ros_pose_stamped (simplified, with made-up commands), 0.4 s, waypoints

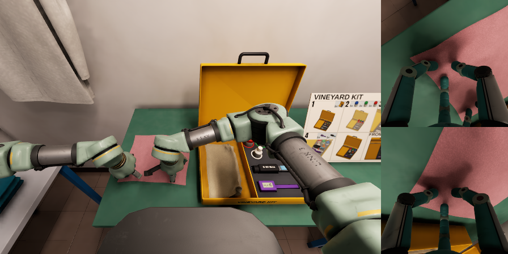R 437 69 20, 25 0 -97, 97 0 25, 30, tips 0 -22 146, 20 12 147, -20 12 146. L 424 242 18, 25 0 -97, 97 0 25, 30, tips 0 23 147, 20 -11 147, -20 -11 147. Base. Head 0 46. Camera 107 2 617, 69 0 -72, 0 -100 0
right_pose: {position: {x: 0.4369, y: 0.0685, z: 0.0200}, orientation: {x: 0.702, y: 0.701, z: 0.091, w: 0.089}}
right_gripper: {position: 0.0299}
right_thumb: {thumb_x: 0.0000, thumb_y: -0.0220, thumb_z: 0.1461}
right_index: {index_x: 0.0202, index_y: 0.0118, index_z: 0.1470}
right_middle: {middle_x: -0.0204, middle_y: 0.0115, middle_z: 0.1463}
left_pose: {position: {x: 0.4243, y: 0.2424, z: 0.0180}, orientation: {x: 0.700, y: 0.703, z: 0.089, w: 0.088}}
left_gripper: {position: 0.0297}
left_thumb: {thumb_x: 0.0000, thumb_y: 0.0234, thumb_z: 0.1466}
left_index: {index_x: 0.0195, index_y: -0.0112, index_z: 0.1466}
left_middle: {middle_x: -0.0197, middle_y: -0.0113, middle_z: 0.1465}
base: {forward: 0.0000, left: 0.0000, turn_left: 0.000}
head: {pan: -0.001, tilt: 0.803}

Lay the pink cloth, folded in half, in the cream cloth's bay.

right_pose: {position: {x: 0.3910, y: 0.0669, z: 0.0189}, orientation: {x: 0.699, y: 0.705, z: 0.087, w: 0.086}}
right_gripper: {position: 0.0362}
right_thumb: {thumb_x: 0.0000, thumb_y: -0.0324, thumb_z: 0.1493}
right_index: {index_x: 0.0201, index_y: 0.0119, index_z: 0.1471}
right_middle: {middle_x: -0.0205, middle_y: 0.0116, middle_z: 0.1463}
left_pose: {position: {x: 0.3779, y: 0.2422, z: 0.0167}, orientation: {x: 0.697, y: 0.706, z: 0.088, w: 0.088}}
left_gripper: {position: 0.0344}
left_thumb: {thumb_x: 0.0000, thumb_y: 0.0232, thumb_z: 0.1466}
left_index: {index_x: 0.0211, index_y: -0.0138, index_z: 0.1475}
left_middle: {middle_x: -0.0217, middle_y: -0.0153, middle_z: 0.1475}
base: {forward: -0.0001, left: -0.0002, turn_left: 0.000}
head: {pan: 0.000, tilt: 0.802}
